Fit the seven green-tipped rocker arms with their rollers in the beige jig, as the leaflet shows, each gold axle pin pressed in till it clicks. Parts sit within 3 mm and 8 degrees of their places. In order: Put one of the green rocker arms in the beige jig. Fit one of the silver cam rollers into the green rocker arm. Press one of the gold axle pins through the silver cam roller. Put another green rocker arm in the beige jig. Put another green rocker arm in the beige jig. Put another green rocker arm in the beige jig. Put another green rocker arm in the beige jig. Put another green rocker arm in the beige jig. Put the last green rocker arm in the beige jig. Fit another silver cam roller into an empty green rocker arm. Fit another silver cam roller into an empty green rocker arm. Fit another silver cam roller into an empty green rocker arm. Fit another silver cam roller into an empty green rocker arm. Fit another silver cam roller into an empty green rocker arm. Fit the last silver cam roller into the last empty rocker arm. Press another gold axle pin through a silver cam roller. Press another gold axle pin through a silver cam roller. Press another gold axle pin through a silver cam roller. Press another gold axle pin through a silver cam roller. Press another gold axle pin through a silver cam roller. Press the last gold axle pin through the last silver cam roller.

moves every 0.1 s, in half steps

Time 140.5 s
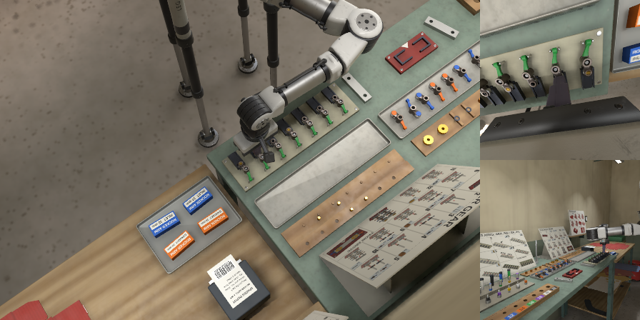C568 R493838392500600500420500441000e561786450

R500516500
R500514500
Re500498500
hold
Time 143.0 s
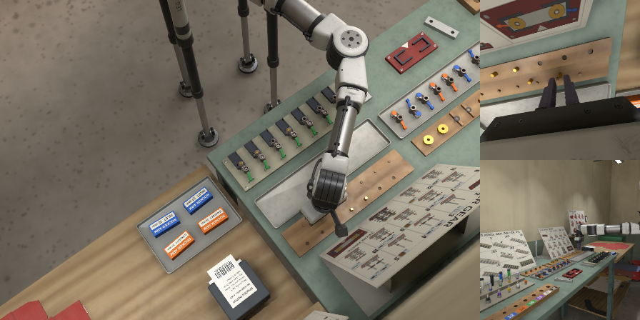C568 R534838345500600500420500441016e550780434

hold
hold
R498510501
R498518501
R500522500
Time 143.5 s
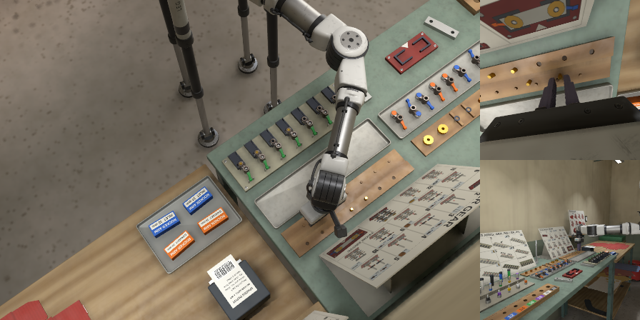C568 R534840346500600500420500441016e550781434

R502518499
R500514500
R500510500
hold
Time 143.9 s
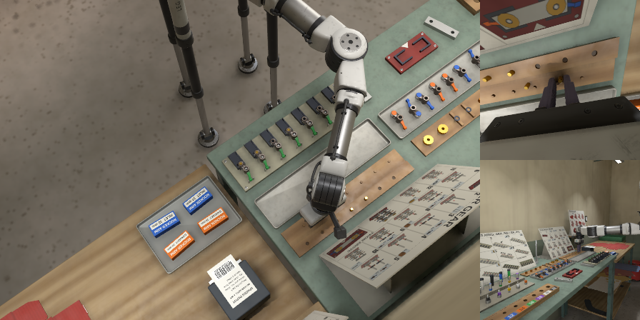C568 R534843345500600500419500441016e549783434

hold
R500498500500500500484
hold
hold
hold
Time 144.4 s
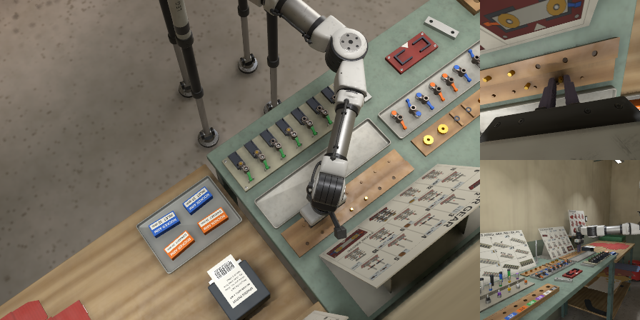C568 R534843345500600500419500441016e549783434

hold
hold
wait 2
R500486500
R497470503
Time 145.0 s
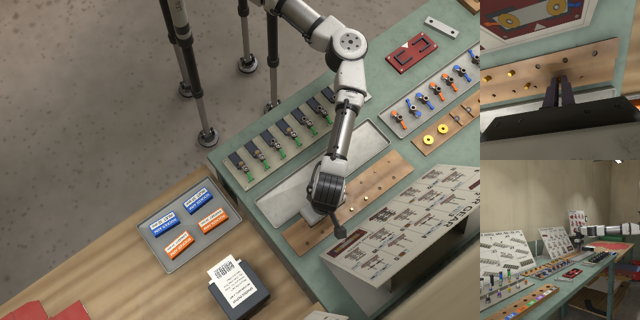C568 R534843345500600500419500441007e549783434

R487454522
R474454546
R463466572e540484551
R454484588
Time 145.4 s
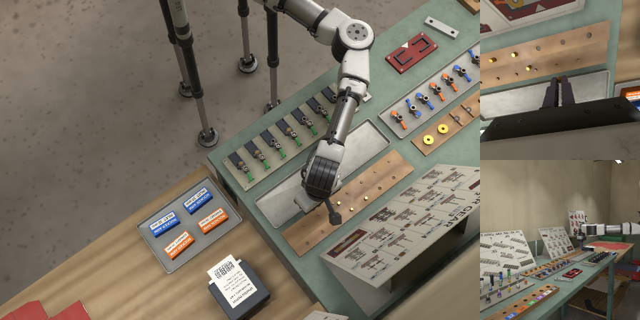C568 R531834351500600500419500441007e554779439

R449496598
R445500599
R445500599e529508553
R445500599e526504552
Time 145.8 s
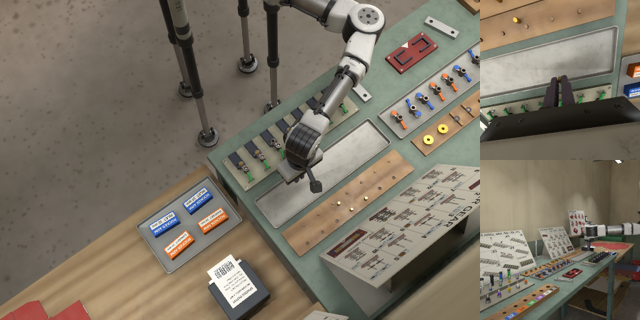C568 R519833372501600499420500441007e562781451

R446502601e523506551
R447502599e519510546
R451502591e514510537
R457504580e513508534
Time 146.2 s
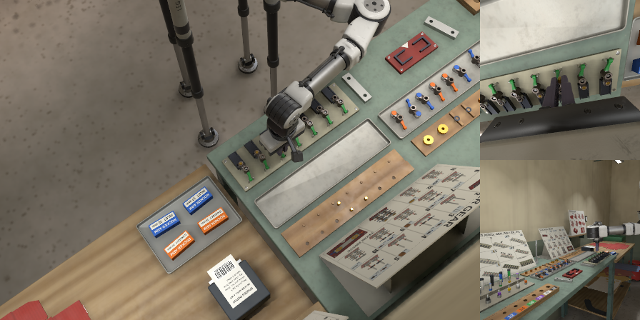C568 R509833392500600499420500441007e566782461

R470508558
R481510535
R490512514
R495510504
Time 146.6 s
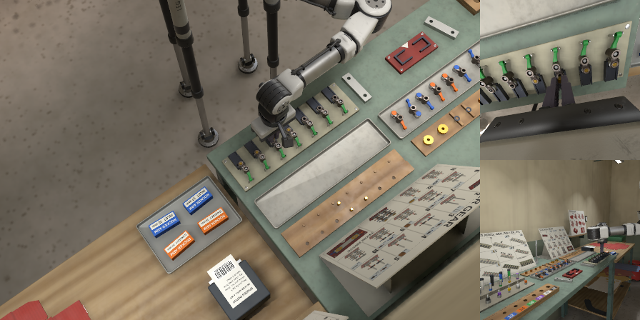C568 R505835400500600500420500441007e567784464

R500508500
hold
hold
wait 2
R500502500
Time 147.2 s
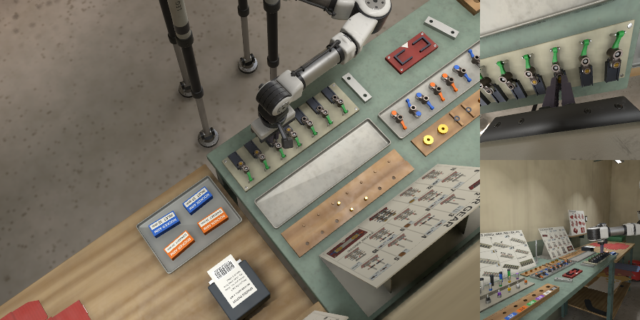C568 R505836400500600500420500441007e567784464

R500506500
R500512500
R500514500
R500514500
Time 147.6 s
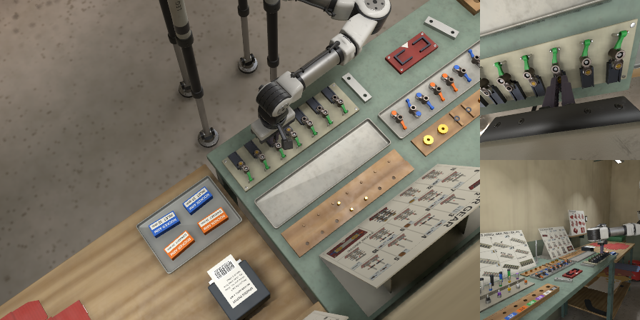C568 R505838400500600500420500441007e567785464

R500512500
hold
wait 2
R500500500500500500514
R500500500500500500507
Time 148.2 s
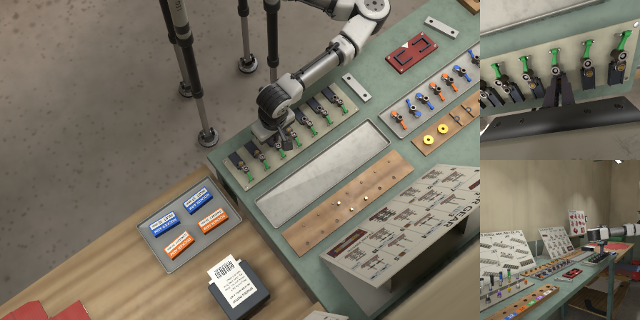C568 R505839400500600500420500441007e567786464

hold
hold
hold
hold
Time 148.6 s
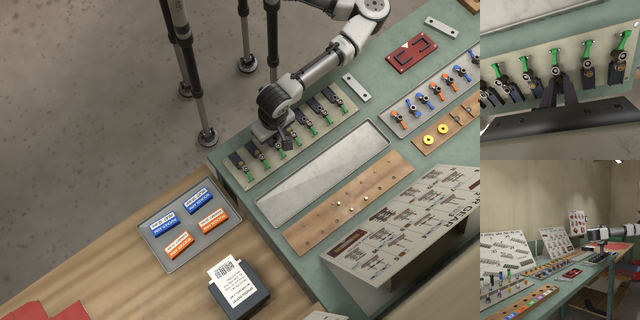C568 R505839400500600500420500441014e567786464

hold
R500494500
R501490502500500500486
R501490502
hold
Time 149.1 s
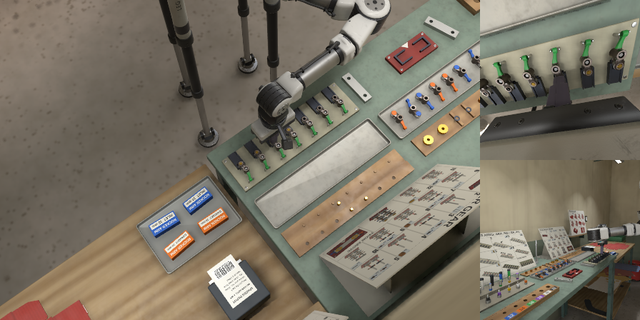C568 R505838400500600500420500441000e567786465

hold
hold
R500506500
R500510500
R498514501
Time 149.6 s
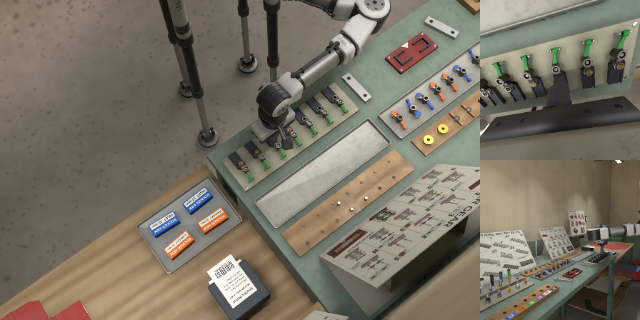C568 R505839400500600500420500441000e567786465

R500514500
R500512500
hold
hold
R503496497500500500516
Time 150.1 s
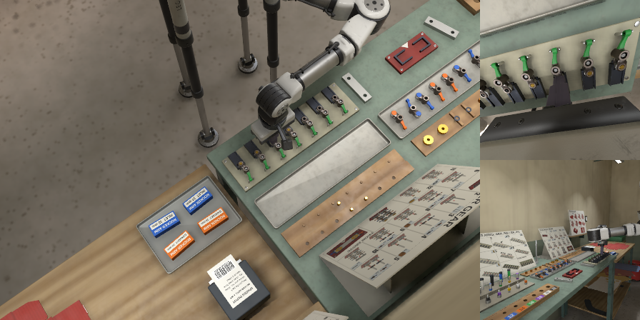C568 R505839400500600500420500441000e567787465

R509480490
R534472464e502476495
R559474440
R575486421
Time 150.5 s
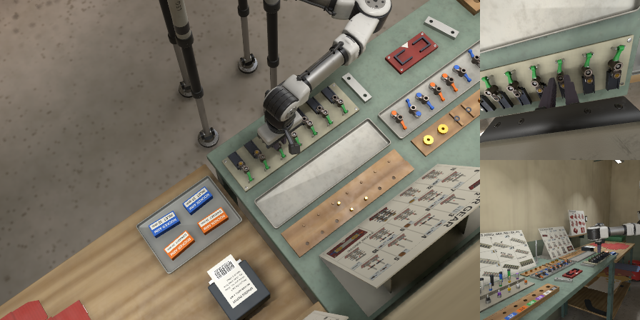C568 R511835394500600500420500441016e567783464

R579496415
R583500413500500500500e488492468
R585500413e487486464
R585500413e485484459
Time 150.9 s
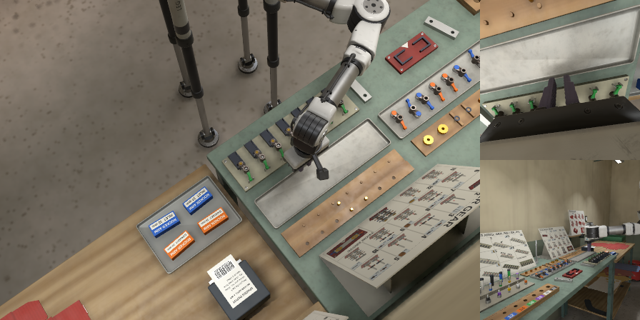C568 R527834377500600501420500441016e565782458

R582502412e480488452
R581504414e475496452
R575504421e473492450
R557510442
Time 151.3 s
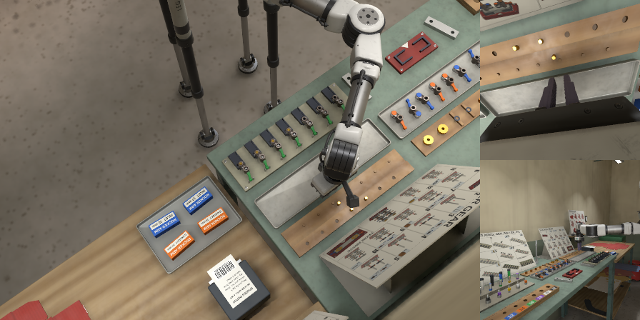C568 R543835360499600501420500441016e560780448

R535514463
R516512481
R505510492
R501508497
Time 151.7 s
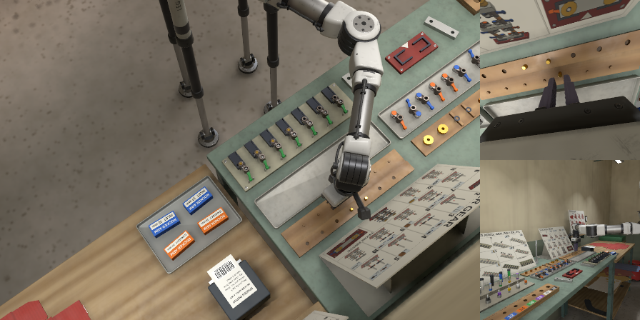C568 R548837355500600500419500441016e558780444

R500506500
hold
hold
hold
R500510500
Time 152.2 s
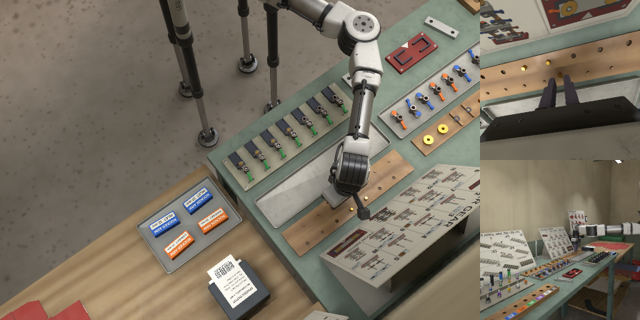C568 R548838355500600500420500441016e558781444

R500518500
R500522500
R500518500
R500512500
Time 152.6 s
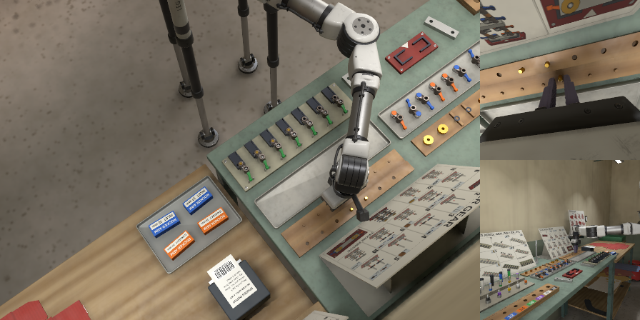C568 R548842355500600500419500441016e557783444

R500508500
hold
hold
R500500500500500500484
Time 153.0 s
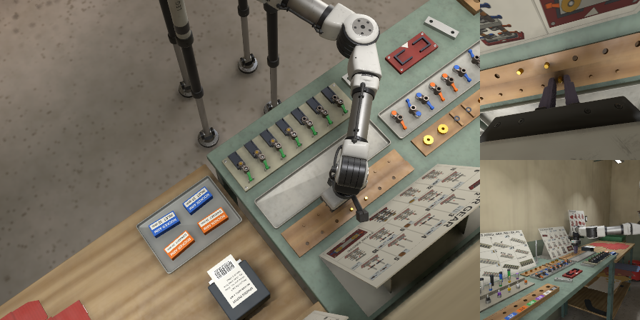C568 R548843355500600500420500441016e557784445

hold
hold
hold
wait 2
R500486500
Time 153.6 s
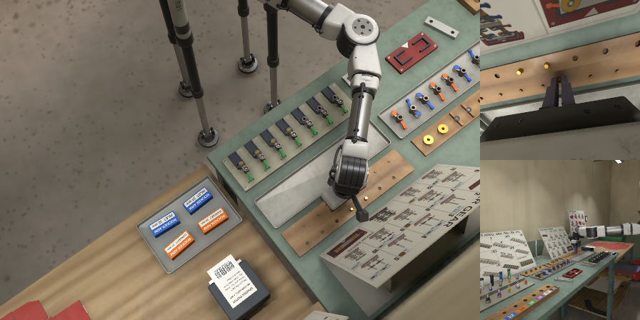C568 R548843355500600500419500441007e557784445

R500468504
R493454526e517476522
R484452553e529474543
R473466581e538486567
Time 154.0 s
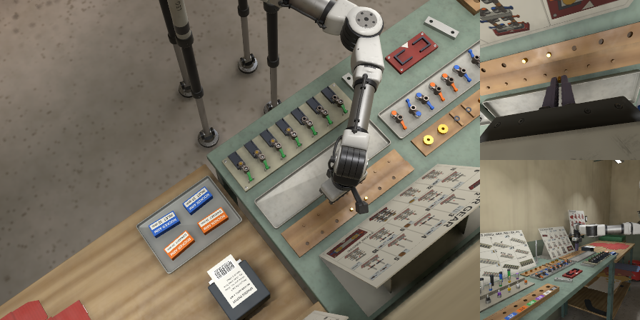C568 R547836359500600500420500441007e561780449

R466484598e538500580
R463498608e535512589
R462500610e530512587
R462500610e525510585
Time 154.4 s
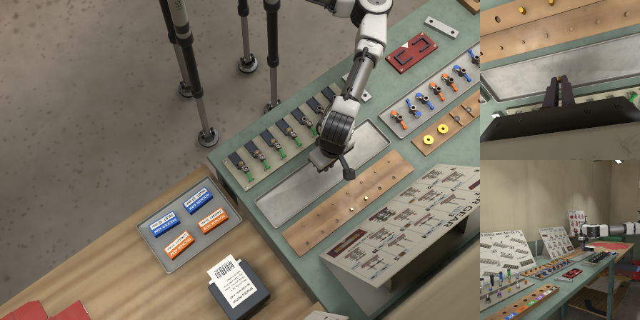C568 R541833378501600499420500441007e568781466

R463502612e521508584
R462502610e516508584
R462502610e512510583
R466502602e509506580
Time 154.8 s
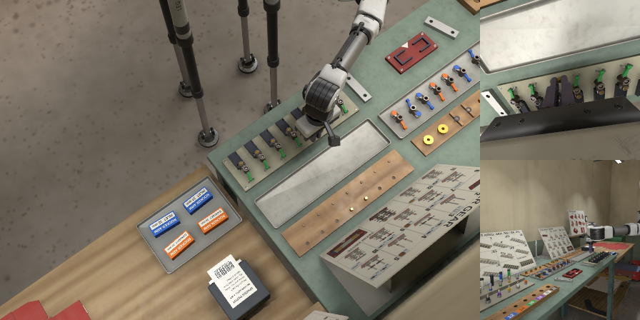C568 R532833402501600499419500441007e571782482

R470502592
R478506566
R485510540
R492512518
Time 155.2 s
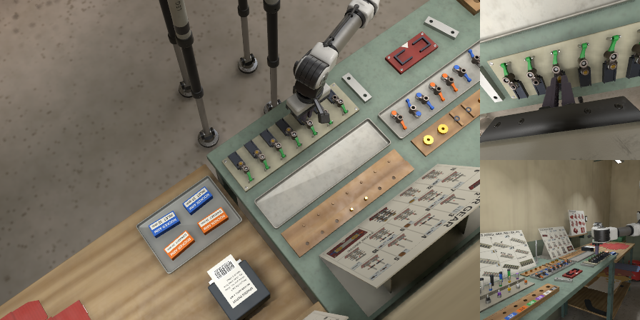C568 R528834416500600500420500441007e572784494

R496510508
R501508502
hold
hold
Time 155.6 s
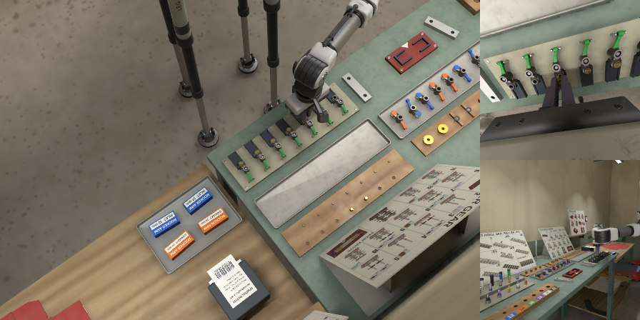C568 R527836417500600500420500441007e572784494

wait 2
R499502498
R499506498
R500512500
R500514500
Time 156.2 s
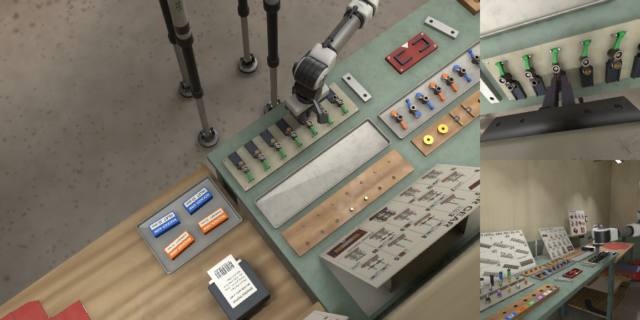C568 R527837417500600500420500441007e572785494

R500514500
R500512500
R500508500
hold
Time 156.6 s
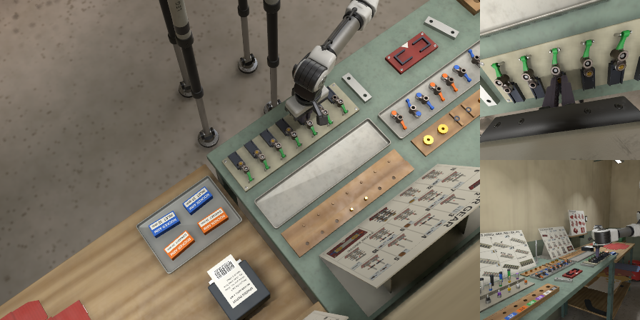C568 R527839417500600500420500441007e572786494

hold
hold
R500500500500500500514
R500500500500500500507
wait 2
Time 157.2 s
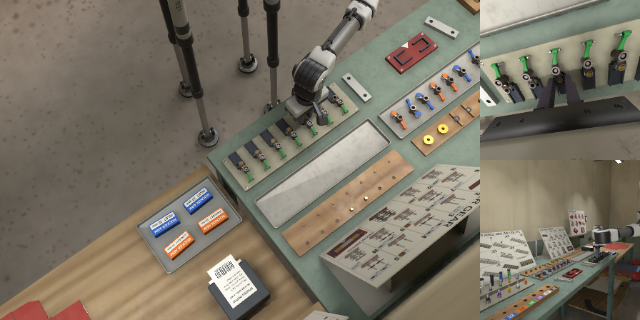C568 R527839417500600500420500441014e572786495

hold
hold
R500496500
R500490500
R500490500500500500486
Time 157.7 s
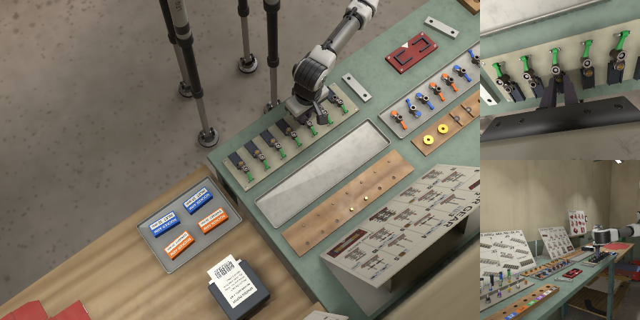C568 R527838417500600500420500441007e572786494

R501494502
hold
hold
R500502500
R500508500
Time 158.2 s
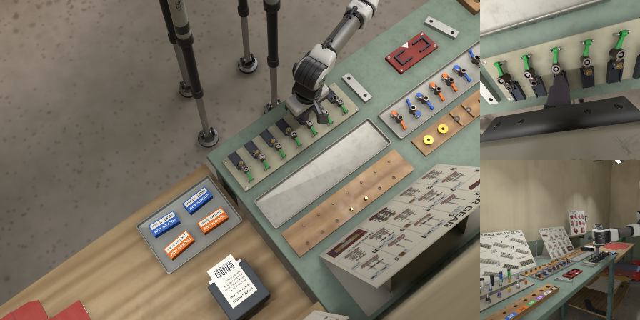C568 R527838417500600500420500441000e572786495

R500512500
R500516500
R500512500
R500510500
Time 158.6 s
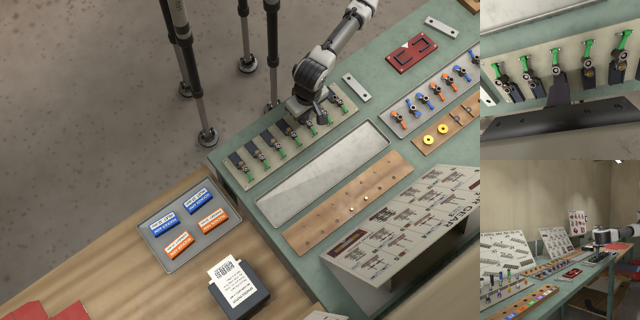C568 R527839417500600500420500441000e572787495

hold
hold
R500496496501500502516
R506482487
R518472457e502478465
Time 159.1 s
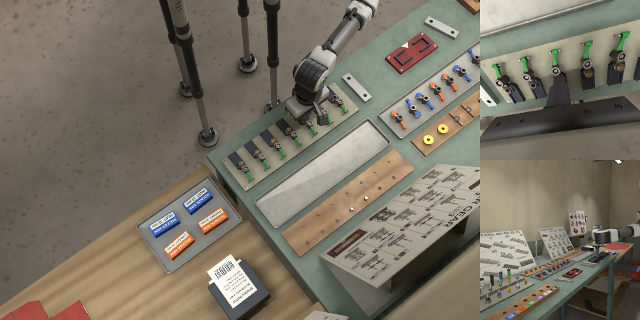C568 R528838416500600500420500441000e572786494

R532474426
R543486403
R546496395
R547500393e488490417
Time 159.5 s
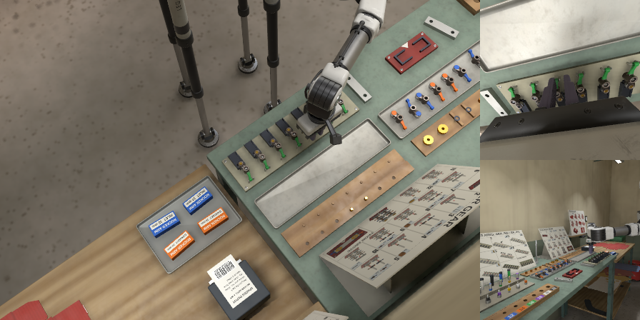C568 R535835399499600501419500441016e571783481

R547500391499500498500e486484416
R547500391e481486415
R547500391e475494415
R549500390e470490413
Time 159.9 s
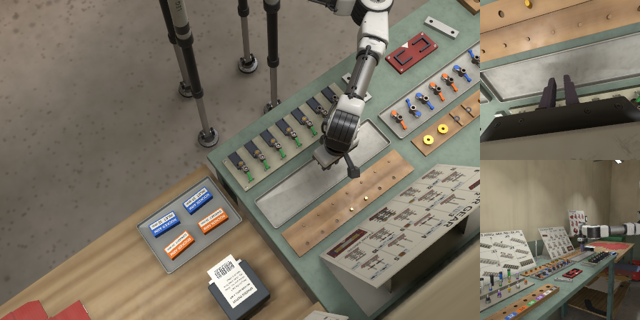C568 R545834378500600501419500441016e567781464

R547502393e465486411
R546504395
R542506405
R531510429
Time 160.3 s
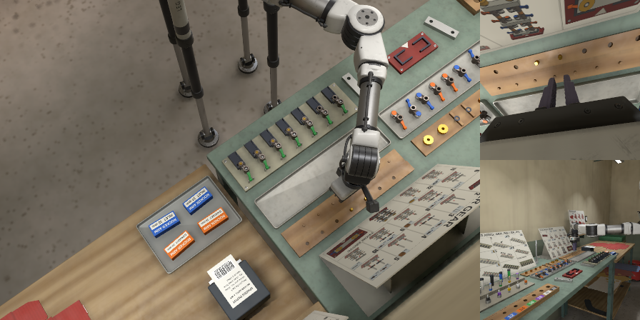C568 R554835357499600501419500441016e559779446

R520512456
R511512479
R505512492
R501508497
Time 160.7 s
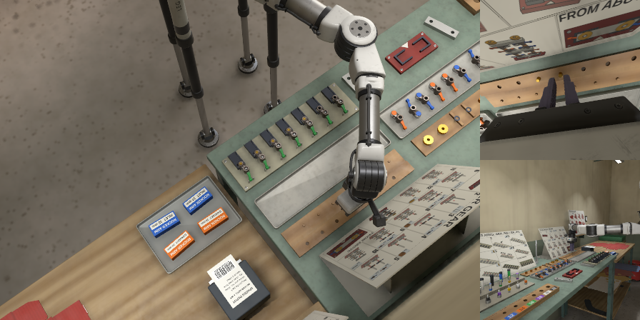C568 R556837351500600501420500441016e555780441

R500504500
hold
hold
hold
R500510500
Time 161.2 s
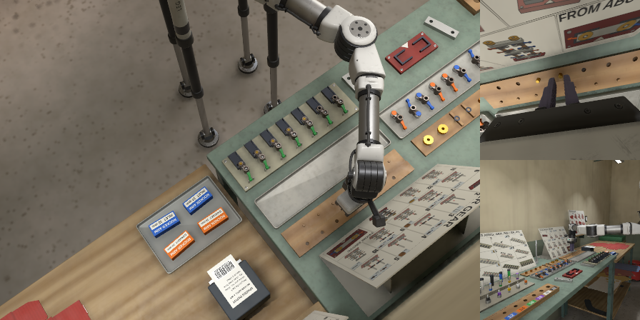C568 R556838351500600500419500441016e555781441

R497518499
R498522501
R500518500
R500514500
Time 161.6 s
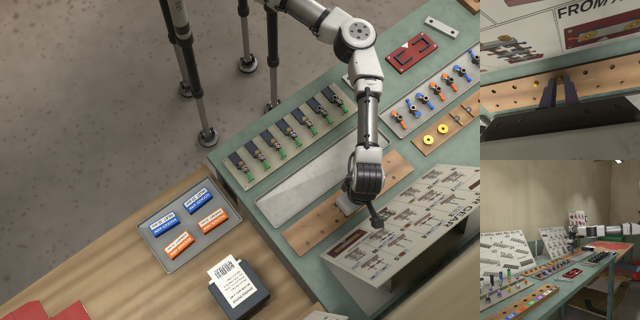C568 R556842351500600500420500441016e555783441

R500508500
R500504500
hold
R500500500500500500484
hold
